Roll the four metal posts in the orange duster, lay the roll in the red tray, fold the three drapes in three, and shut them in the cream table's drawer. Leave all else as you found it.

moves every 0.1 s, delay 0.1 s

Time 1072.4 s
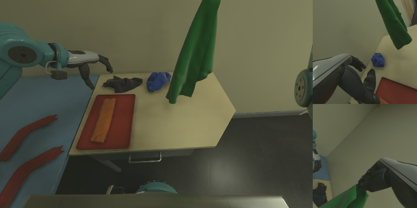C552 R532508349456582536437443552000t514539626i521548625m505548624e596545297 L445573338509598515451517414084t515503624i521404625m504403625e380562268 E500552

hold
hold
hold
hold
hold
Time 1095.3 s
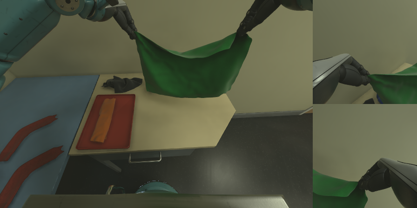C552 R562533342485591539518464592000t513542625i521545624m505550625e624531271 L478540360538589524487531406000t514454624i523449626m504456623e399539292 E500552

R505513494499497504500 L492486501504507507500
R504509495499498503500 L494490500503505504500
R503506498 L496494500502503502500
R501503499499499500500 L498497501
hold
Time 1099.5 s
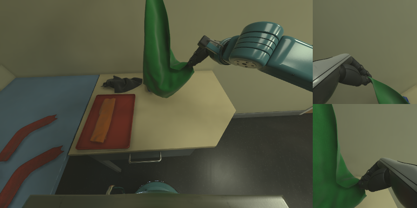C552 R533562349457585532529479593000t512542625i521545624m504551626e613546285 L492503358521588543509542410000t514454624i523449626m504456623e425510297 E500552

hold
R500500500t505524490i499489495m500493496
Rt504506497i500505501m500505499
Rt503485500i501522502m500516500
Rt504480500i502527501m500521500
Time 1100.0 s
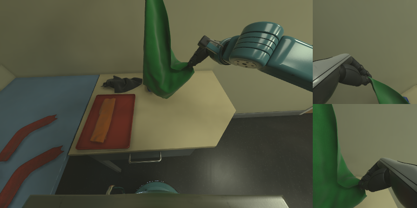C552 R533562349458585532529479593000t511541625i519547624m504554625e613546285 L493503358522588543508543410000t514454624i523449626m504456623e424511297 E500552

Rt504475500i501526500m500519500
Rt501486500i500514499m500511500
Ri500505500m500504500
hold
hold
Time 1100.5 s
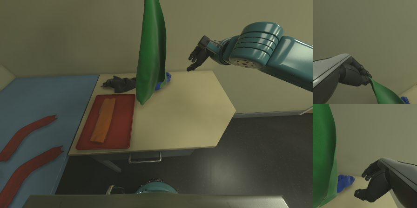C552 R533562349458585532529479594040t516519625i521574625m504575625e613546285 L492503358522588543508543410000t514454624i523449626m504456623e424511297 E500552

hold
hold
hold
hold
R501501500500501501500 L500499500500499500500
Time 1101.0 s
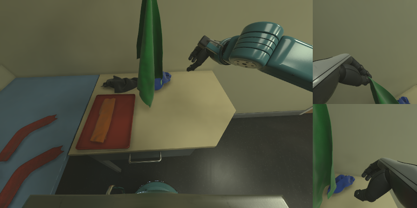C552 R533562349458585532529479594041t516519625i521574625m504575625e613546285 L492503358522588543508543410000t514454624i523449626m504456623e424511297 E500552

R501501499500501503500 L500499500500497500500
R502502497500502505500 L501499500500494500500
R503502496500503506500 L501499500500491500500
R504503496500503508500 L501498500500488500500
R504504495500504510500 L501498499500487500500
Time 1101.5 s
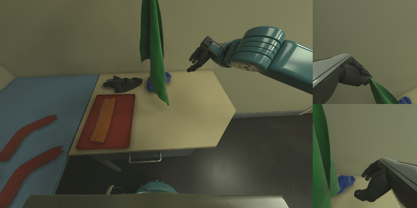C552 R534563348451580533534483592041t516519625i521574625m504575625e615548282 L493502359516587546520542412000t514454624i523449626m504456623e429508297 E500552

R505504495500504510500 L501498499500486500500e517488497
R505504494500504510500 L501498500500486500500e516484494
R505504495500505510500 L501498500500487500500e517482493
R504505494500505510500 L501498500499486500500e517483491
R504505495501505510500 L501498500500486500500e519483491
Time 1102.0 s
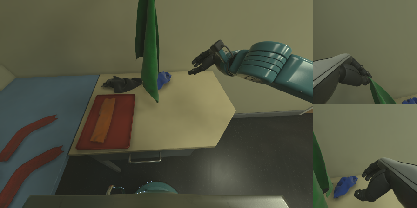C552 R536565345440570538545490589041t516519625i521574625m504575625e619552276 L493501359504588548542542419000t514454624i523449626m504456623e438501294 E500552

R504505494501505511500 L501498499500487500500e519483490
R504504494501505511500 L501498500500487500500
R503504494501505510500 L500498500500486500500e523491492
R504505496501505508500 L501499500500488500500
R503504496501504507500 L501498500500490500500e519491491
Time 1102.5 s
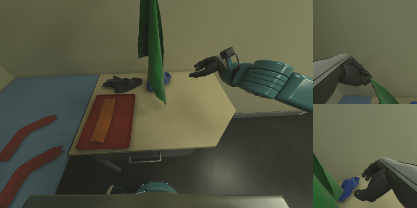C552 R537567343432559544553497585041t516519625i521574625m504575625e622556271 L492500359494588548559542431000t514454624i523449626m504456623e448495290 E500552

R502502497501503506500 L500499500500493500500
R501501498501502504500 L500498500500495501500e510494493
R500501499
hold
hold
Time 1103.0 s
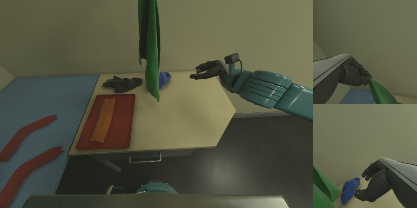C552 R538568342430553548557500582041t516519625i521574625m504575625e623558269 L493500359488588546565542436000t514454624i523449626m504456623e453492287 E500552

hold
hold
hold
hold
hold
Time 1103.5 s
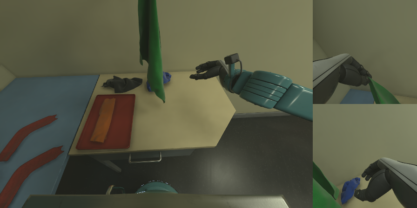C552 R538568342430553548557500582041t516519625i521574625m504575625e623558269 L493500359489588547565542436000t514454624i523449626m504456623e453492287 E500552

hold
hold
hold
hold
hold
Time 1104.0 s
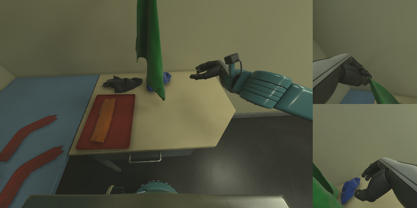C552 R538568342430553548557500582041t516519625i521574625m504575625e623558269 L492500359489588546565542436000t514454624i523449626m504456623e453492287 E500552

hold
hold
hold
hold
hold
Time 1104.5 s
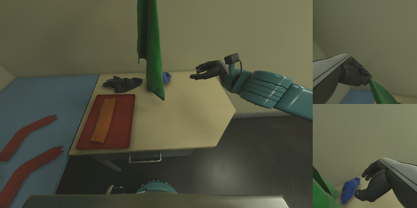C552 R538568342430553548557500582041t516519625i521574625m504575625e623558269 L492500359489588547565542436000t514454624i523449626m504456623e453492287 E500552

hold
hold
hold
hold
hold
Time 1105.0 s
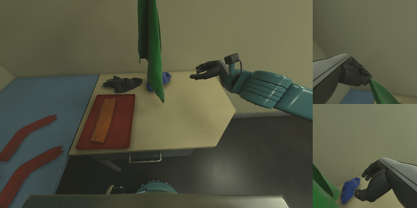C552 R538568342430553548557500582041t516519625i521574625m504575625e623558269 L492500359489588547565542436000t514454624i523449626m504456623e453492287 E500552

hold
hold
hold
hold
hold
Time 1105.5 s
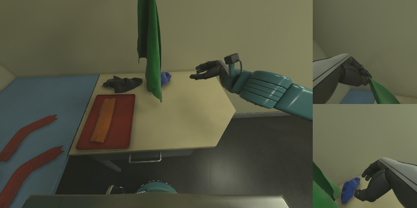C552 R538568342430553548557500582041t516519625i521574625m504575625e623558269 L492500359489588547565542436000t514454624i523449626m504456623e453492287 E500552

hold
hold
hold
hold
hold
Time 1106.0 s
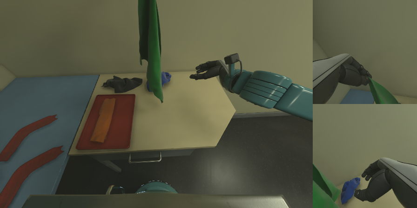C552 R538568342430553548557500582041t516519625i521574625m504575625e623558269 L492500359489588547565542436000t514454624i523449626m504456623e453492287 E500552

hold
hold
hold
hold
hold
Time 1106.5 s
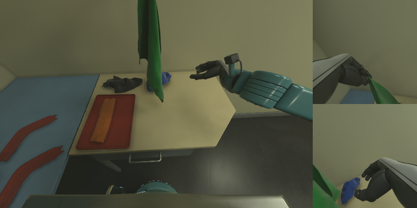C552 R538568342430553548557500582041t516519625i521574625m504575625e623558269 L492500359489588547565542436000t514454624i523449626m504456623e453492287 E500552

hold
hold
hold
hold
hold
